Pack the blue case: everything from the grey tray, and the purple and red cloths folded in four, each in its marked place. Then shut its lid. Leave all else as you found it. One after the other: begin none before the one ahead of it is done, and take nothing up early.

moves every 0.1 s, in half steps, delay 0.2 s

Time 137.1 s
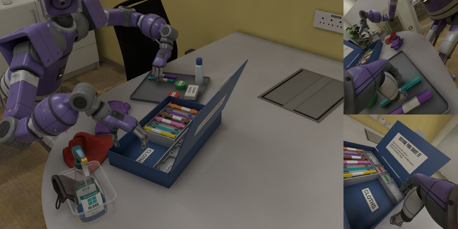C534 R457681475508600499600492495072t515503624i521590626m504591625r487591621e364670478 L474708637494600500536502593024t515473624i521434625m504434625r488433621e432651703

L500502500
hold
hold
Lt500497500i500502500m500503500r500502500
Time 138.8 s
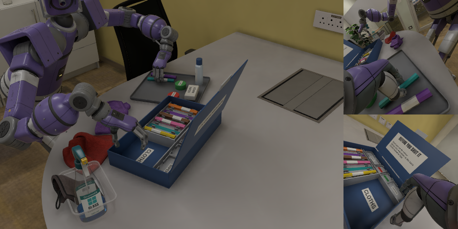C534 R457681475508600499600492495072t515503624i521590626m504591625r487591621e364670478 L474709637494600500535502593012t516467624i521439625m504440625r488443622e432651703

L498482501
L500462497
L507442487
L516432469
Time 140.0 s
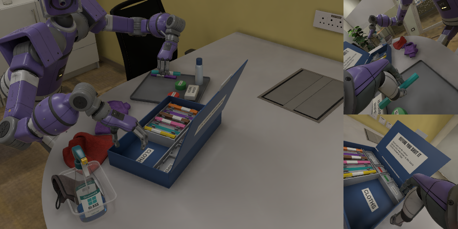C534 R457681475508600499600492495072t515503624i521590626m504591625r487591621e364669478 L482688613494600500537503593012t516467624i520439625m504441625r487444622e448660687

L500500413496506501500
L500500413496506501500
L498500412496508501500e533506430
L498500412497508500500
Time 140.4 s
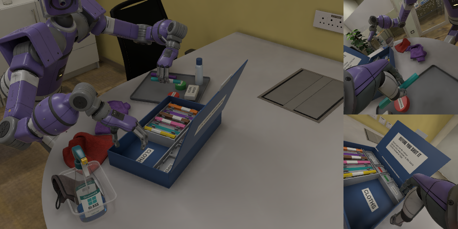C534 R457681475508600499600492495072t515503624i521590626m504591625r487591621e364669478 L482688594493600498541505591012t516467624i521439625m504441625r488444622e456665673

L500498413497506500500
L500498410496506501500
L498500412496506501500
L500500413496506501500
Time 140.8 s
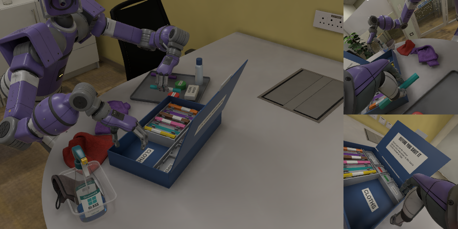C534 R457681475508600499600492495072t515503624i521590626m504591625r487591621e365670477 L481688576492600496546507588012t516467624i521439625m504441625r488444622e462666657

L500500413496506501500
L500500413497506503500
L500498410496506501500
L500498410496506501500
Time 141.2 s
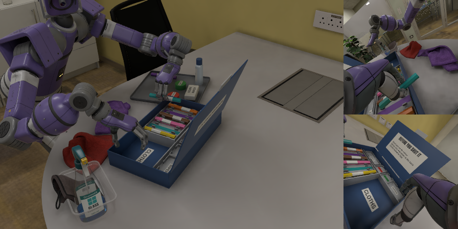C534 R457681475508600499600492495072t515503624i521590626m504591625r487591621e365670477 L481688557490599494550510586012t516467624i521439625m504441625r488444622e466666641

L498500412497506500500
L498502414497508500500
L499518422497506500500
L500536439497504500500t498487496r500503498
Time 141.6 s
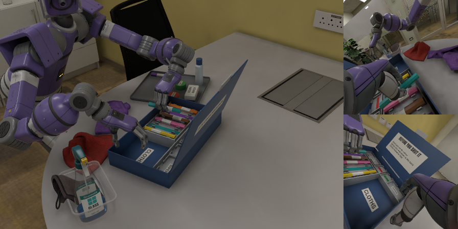C534 R458681475508600499600492495072t515503624i521590626m504591625r487591621e365670477 L481688539488599493554512583012t516467624i521439625m504441625r488444622e466662623

L501544463497502500500
L500542487
L500528500
hold
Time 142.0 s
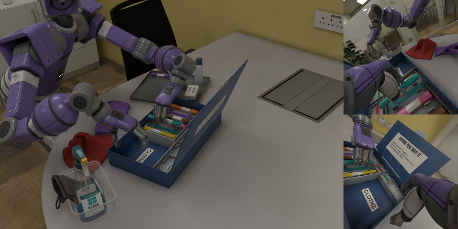C534 R457681475508600499600492495072t515503624i521590626m504591625r487591621e365670477 L481695528488599492557514581012t515467624i521439625m504441625r488444621e463659609

hold
hold
L500502500
L500506500
L500510500
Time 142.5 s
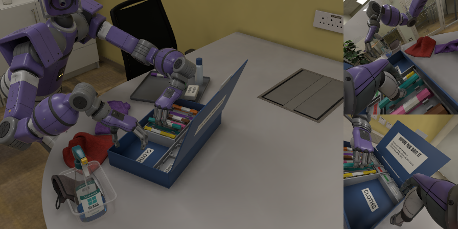C534 R457681475508600499600492495072t515503624i521590626m504591625r487591621e364670477 L481697528488599491556514581012t515467624i521439625m504441625r487444621e462661609

L500512500
L500512500
L500512500
L500510500
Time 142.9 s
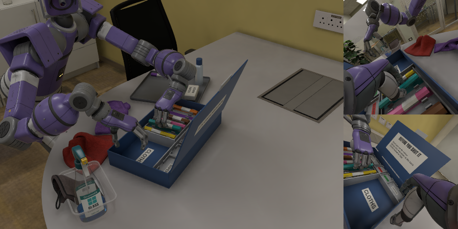C534 R457681475508600499600492495072t515503624i521590626m504591625r487591621e364670477 L481700528488599492556514581012t515467624i521439625m504441625r487444621e462662609

L500506500
hold
hold
Lt499488496i500506498m500502499r500502499
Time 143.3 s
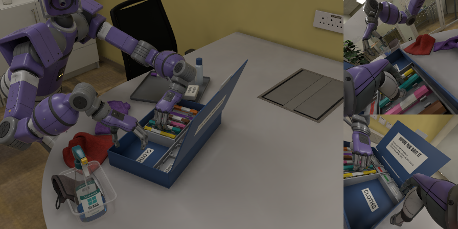C534 R457681475508600499600492495072t515503624i521590626m504591625r487591621e364670477 L481701528488599492557514581012t515467624i521439625m504441625r487443621e462662609

Lt499495499i500503500m500501500r500501500
Lt500501500i500499500m500499500r500499500
Lt500501500i500499500
L501500502t500501500i500498500m500498500r500498500
Lt500501500i500498500m500498500r500498500
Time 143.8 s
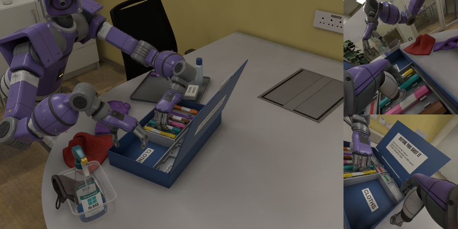C534 R457681475508600499600492495072t515503624i521590626m504591625r487591621e364670477 L481701528488599492557514581014t515468625i521439626m504440625r487443621e461662609

Lm500498500
Lt500501500m500498500r500498500
Lr500496500
Lr500496500
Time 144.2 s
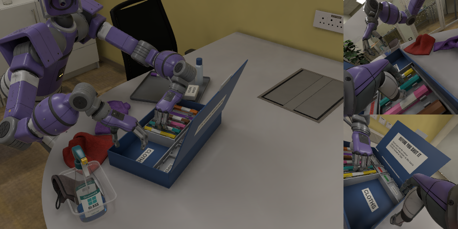C534 R457681475508600499600492495072t515503624i521590626m504591625r487591621e364670477 L481701528488599491556514581017t515470625i521437625m504438625r487440621e462662609

hold
hold
L500482500
L501462502e509482505
